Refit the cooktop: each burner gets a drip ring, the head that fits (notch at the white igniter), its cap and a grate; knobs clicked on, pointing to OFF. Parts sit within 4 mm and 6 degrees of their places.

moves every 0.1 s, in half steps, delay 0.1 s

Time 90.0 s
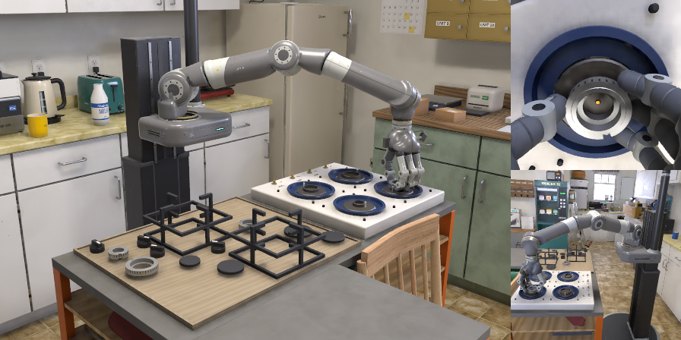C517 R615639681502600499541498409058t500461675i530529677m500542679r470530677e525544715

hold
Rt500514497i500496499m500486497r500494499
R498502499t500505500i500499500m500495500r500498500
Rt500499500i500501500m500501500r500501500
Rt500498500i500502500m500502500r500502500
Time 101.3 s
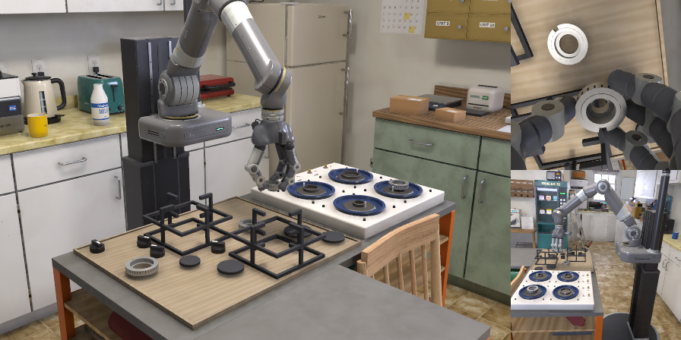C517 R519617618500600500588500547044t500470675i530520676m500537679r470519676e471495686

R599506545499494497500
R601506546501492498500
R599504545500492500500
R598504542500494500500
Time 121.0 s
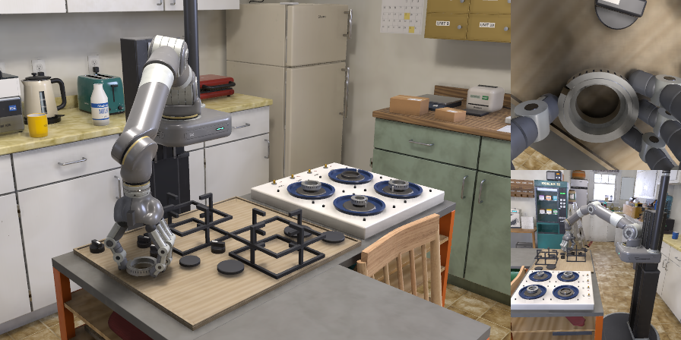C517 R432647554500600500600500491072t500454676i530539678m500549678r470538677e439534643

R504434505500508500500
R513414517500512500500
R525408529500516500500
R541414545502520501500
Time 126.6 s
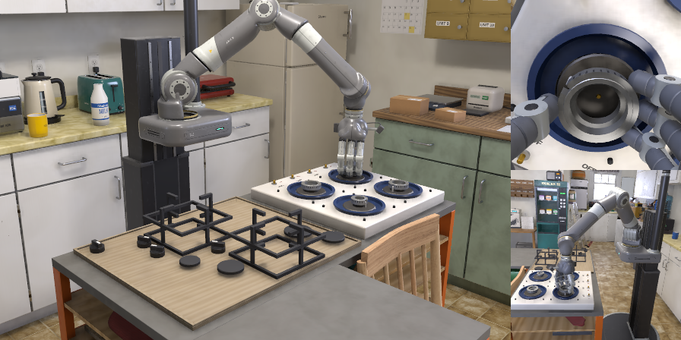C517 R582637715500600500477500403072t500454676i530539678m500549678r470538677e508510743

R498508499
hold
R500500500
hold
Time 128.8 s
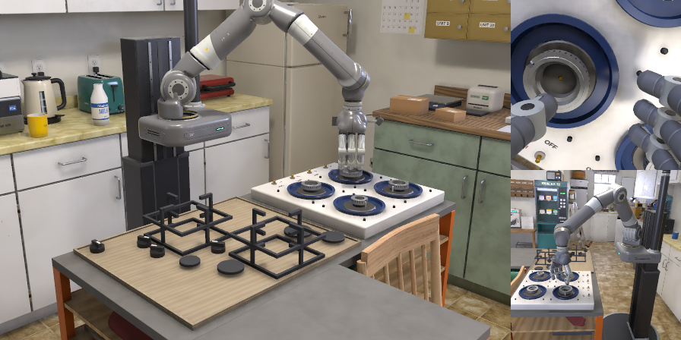C517 R577627694501600500495500400072t500452676i530547678m500547678r470546678e503503733

R473496396499478502500t500501500i500499500m500499500r500499500
R473498393499476502500t500499500
R473502393500476500500t500499500r500501500
R473504393500478500500
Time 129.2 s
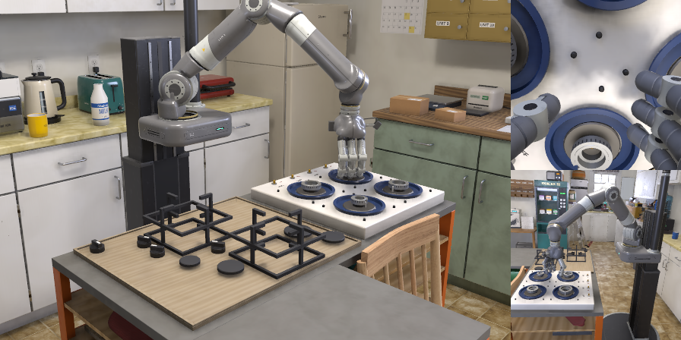C517 R571627674500600500511500401071t500452676i530546678m500546678r470546678e502504720

R473504396500478500500
R473506396500478500500
R472506395500478500500
R473506393500478500500e498524441
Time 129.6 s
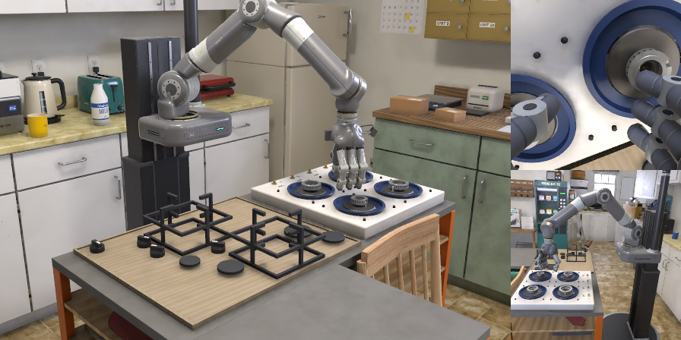C517 R564628648500600500530500405071t500452676i530546678m500546678r470546678e502508706

R474506394500476500500e498528441
R473508396498476499500
R472510395498478499500
R472512395498478499500
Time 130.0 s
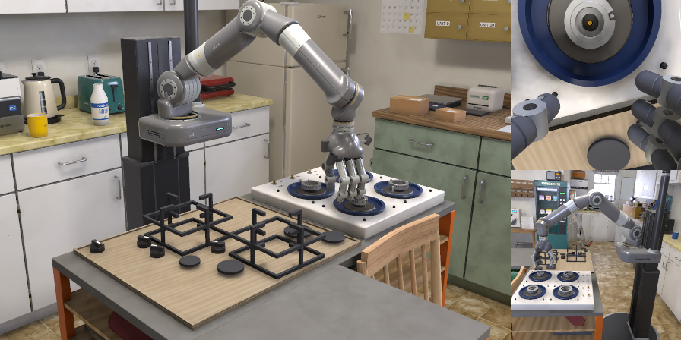C517 R559630627500600500545500411071t500452676i530546678m500546678r470546678e501514692

R475514397500476500500
R475520401500476500500
R476526411499480497500
R484528437499484497500
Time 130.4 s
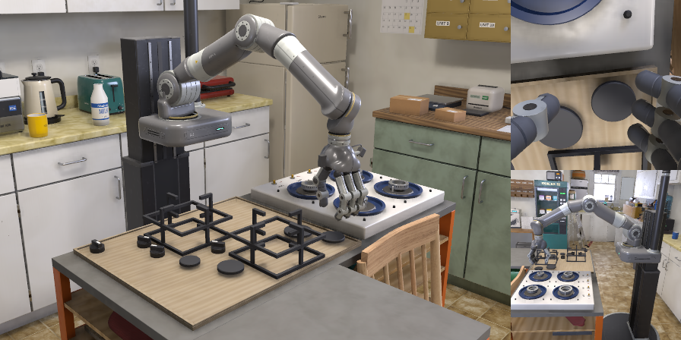C517 R553634606500600501560501420071t500452676i530546678m500546678r470546678e498525677

R491526464498490499500
R498518487
R499506497
hold
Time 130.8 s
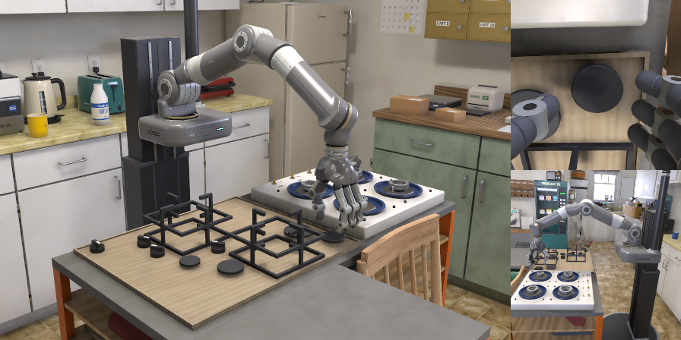C517 R552638601500600500564500423071t500452676i530546678m500546678r470546678e498530673

R500498500500500500500
R500500500
hold
R500502500
R500512500
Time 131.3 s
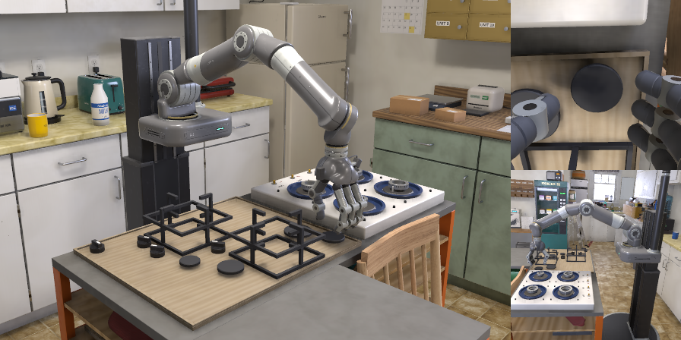C517 R552638601500600500564500423071t500452676i530546678m500546678r470546678e498530673

R500526500
R501538498
R501544498
R500538500
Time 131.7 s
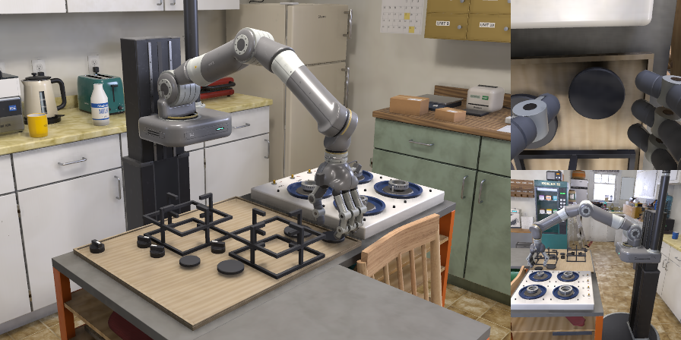C517 R552645601500600500564500423071t500452676i530546678m500546678r470546678e499534672

R500526500
R500512500
hold
hold
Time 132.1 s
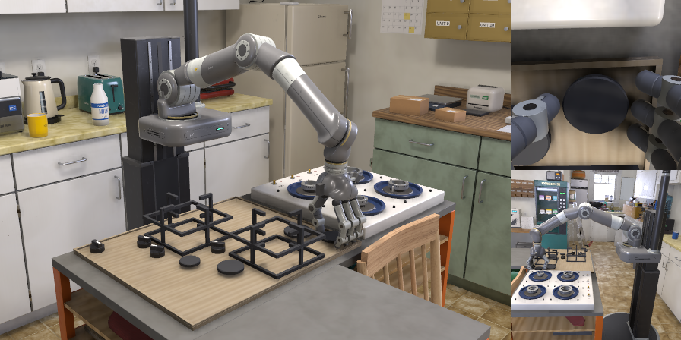C517 R552649601500600500564500423070t500452676i530546678m500546678r470546678e499535671

Rt500508500i500492500m500492500r500492500
Rt500512500i500488500m500488500r500488500
Rt500512500i500488500m500488500r500488500
Rt500498500i500488500m500501500r500488500
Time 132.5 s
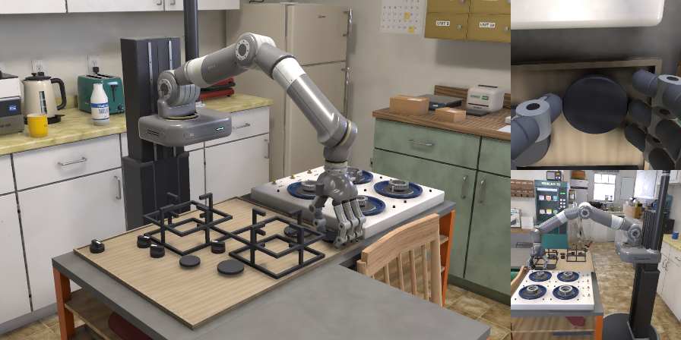C517 R552649601500600499564499423061t500458676i530536678m500542679r470536678e499535671

Rt500503499i500499500m500498499r500500499
Rt500510498i500500499m500494499r500499499
Rt500517497i500498499m500490499r500497499
Rt500518496i500495499m500488499r500495499
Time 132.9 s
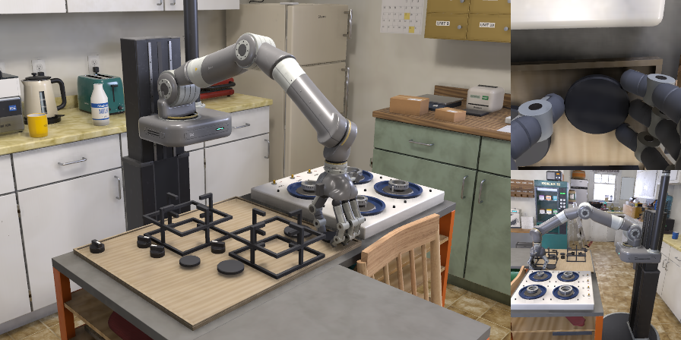C517 R552649601500600500564500423061t500459676i530532678m500543678r470533677e499535671

Rt500518496i500494499m500486498r500494499
Ri500494499m500484498
hold
hold
R500492500
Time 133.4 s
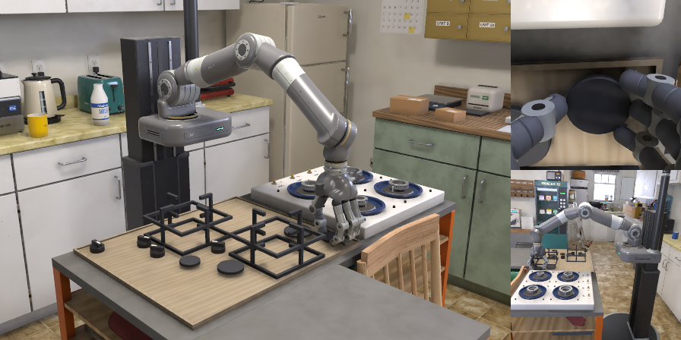C517 R552649601500600500564500423059t500461676i530531678m500543678r470531677e499535671

R499480502500500500500
R502458504
R509442512
R525434533500502500500
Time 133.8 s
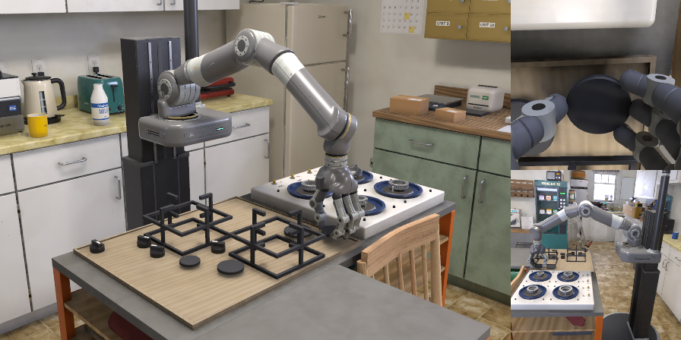C517 R553641602501600500564499423059t500461676i530531678m500543678r470531677e498530673

R541436552
R553446568502502501500
R557458576502502501500
R559470577500502500500
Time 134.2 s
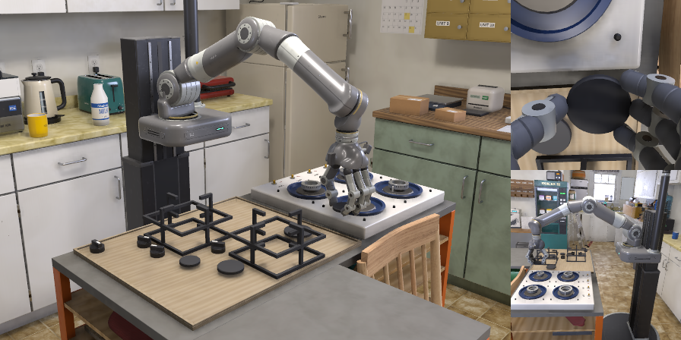C517 R564630616501600500562500422059t500461676i530531678m500543678r470531677e501523683

R561474578500502500500
R562478581502502501500
R563480582502502501500
R563484582500502500500
